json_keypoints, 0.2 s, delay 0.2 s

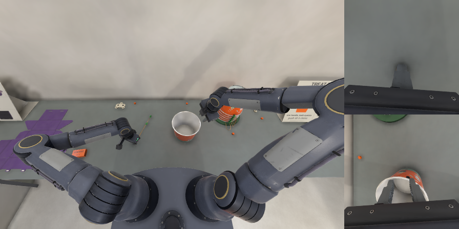R 446 -180 192, 22 9 -97, -91 -35 -24, 34. L 362 253 13, 1 0 -100, 39 92 0, 0. Base. Head 0 54. Camera 45 1 778, 58 0 -81, 0 -100 0
{"right": {"points": [419.4, -190.7, 308.6, 470.2, -170.8, 198.3, 421.4, -189.7, 185.6]}, "left": {"points": [360.9, 252.9, 132.6, 365.5, 262.2, 12.7, 357.7, 243.8, 12.6]}, "base": [0.0, 0.0, 0.000], "head": [-0.002, 0.950]}

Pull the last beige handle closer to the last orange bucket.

{"right": {"points": [419.3, -190.7, 309.3, 470.2, -170.7, 199.2, 421.4, -189.6, 186.4]}, "left": {"points": [360.2, 252.6, 131.7, 371.5, 278.5, 11.8, 349.7, 226.9, 11.6]}, "head": [-0.001, 0.950]}
